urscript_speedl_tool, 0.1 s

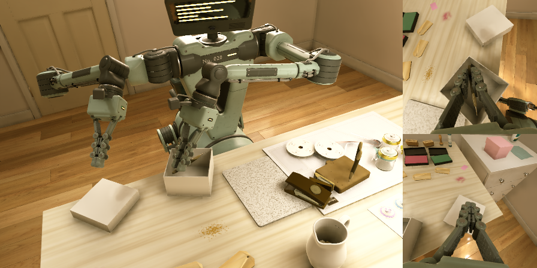R -296 473 582, -16 64 -75, -98 0 20, 0. L -103 525 612, -43 81 -40, -68 0 73, 8. Camera 609, -5 58 81, 100 9 0

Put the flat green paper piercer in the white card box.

speedl(in_tool([0.000, 0.000, 0.000, 0.00, 0.00, 0.00]), a=5) # right
rq_move(255) # right
speedl(in_tool([-0.078, -0.003, 0.104, 0.00, 0.00, 0.00]), a=5) # left
rq_move(255) # left
